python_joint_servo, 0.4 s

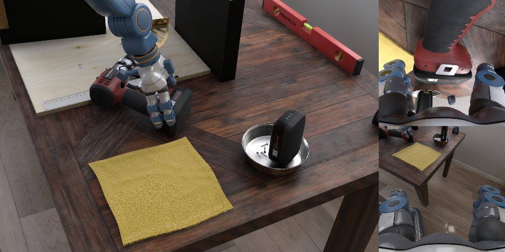R joints 2 21 -4 139 91 40 -77, 393 -34 947, 34 81 -49, 94 -33 10, 115, tips 0 -72 116, 15 70 117, -15 70 117. L joints 53 24 -7 104 21 20 -157, 330 590 834, 35 11 -93, -24 97 3, 115, tips 0 72 116, 15 -71 117, -15 -71 117. Torso joints 108. Camera 642 -267 1546, -21 72 -66, 95 32 4
right.servo_j([0.040, 0.361, -0.064, 2.430, 1.588, 0.692, -1.349])
right.gripper.move(0.115)
right.move_thumb(0.000, -0.072, 0.116)
right.move_index(0.015, 0.070, 0.117)
right.move_middle(-0.015, 0.070, 0.117)
left.servo_j([0.923, 0.416, -0.127, 1.821, 0.374, 0.351, -2.741])
left.gripper.move(0.115)
left.move_thumb(0.000, 0.072, 0.116)
left.move_index(0.015, -0.071, 0.117)
left.move_middle(-0.015, -0.071, 0.117)
torso.move(0.108)

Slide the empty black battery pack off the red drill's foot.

left.servo_j([0.933, 0.455, -0.111, 1.801, 0.383, 0.329, -2.747])
